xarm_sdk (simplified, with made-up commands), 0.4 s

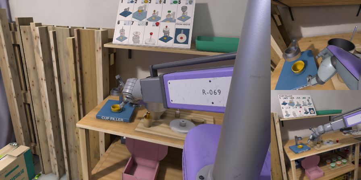R 595 438 891, 37 53 -76, 82 -57 0, 40, tips 15 7 122, 15 88 122, 6 36 86, -9 31 78, -18 33 69. Camera -269 268 1300, 92 15 -36, 17 -99 3
arm.set_servo_cartesian([595.1, 438.2, 890.9, 179.9, -40.3, 55.1])
arm.set_gripper_position(364)
arm.move_thumb(14.9, 7.2, 122.1)
arm.move_index(15.1, 88.0, 122.2)
arm.move_middle(6.4, 36.1, 86.2)
arm.move_ring(-8.9, 31.3, 78.1)
arm.move_little(-18.4, 32.6, 69.2)

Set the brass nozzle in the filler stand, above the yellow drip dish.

arm.set_servo_cartesian([592.0, 432.1, 894.9, 179.9, -40.3, 55.1])
arm.set_gripper_position(371)
arm.move_thumb(14.9, 6.2, 122.1)
arm.move_index(15.0, 88.8, 122.6)
arm.move_middle(6.4, 36.2, 86.4)
arm.move_ring(-8.8, 31.4, 78.1)
arm.move_little(-17.4, 32.7, 70.2)
